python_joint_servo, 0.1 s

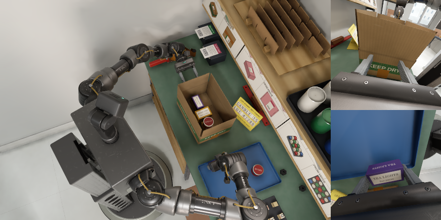R joints 95 49 -115 120 -57 -5 -103, 440 -270 61, 4 22 -98, -99 16 0, 81. L joints 72 27 -132 36 83 70 -48, 592 183 137, -18 -95 -24, -98 18 0, 70. Torso joints 688. Base. Camera 60 -424 1535, 20 35 -91, 84 -55 -3
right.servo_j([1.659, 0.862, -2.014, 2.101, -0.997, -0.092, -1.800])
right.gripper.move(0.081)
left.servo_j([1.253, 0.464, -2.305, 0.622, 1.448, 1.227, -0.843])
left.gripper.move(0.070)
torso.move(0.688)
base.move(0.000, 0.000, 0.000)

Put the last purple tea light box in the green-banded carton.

right.servo_j([1.786, 0.867, -1.953, 2.126, -1.026, 0.060, -1.733])
right.gripper.move(0.071)
left.servo_j([1.257, 0.464, -2.308, 0.622, 1.451, 1.224, -0.839])
torso.move(0.687)
